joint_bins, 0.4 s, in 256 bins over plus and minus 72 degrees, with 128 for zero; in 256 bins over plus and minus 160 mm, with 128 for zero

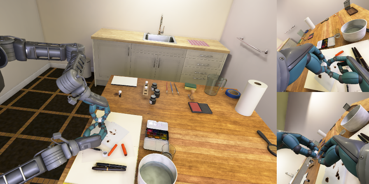R joints 7 17 -29 105 -121 16 -128, 542 25 1035, 17 98 0, 98 -17 -1, 11, tips 15 32 124, 24 58 126, 7 58 125, -10 41 57. L joints 84 24 -86 104 49 -98 97, 543 32 1070, 0 -1 -100, -94 -35 1, 12, tips 15 -33 124, 23 -59 125, 7 -61 125, -10 -43 55. Torso joints 488. Base. Camera 685 -546 1594, 3 85 -53, 100 2 8

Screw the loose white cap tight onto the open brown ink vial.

128 128 128 128 128 128 128 0 129 128 128 128 128 128 128 128 128 128 129 127 125 147 132 134 142 174 56 0 128 128 128 128 128 128 128 128 128 128 128 128 128 128 128 128
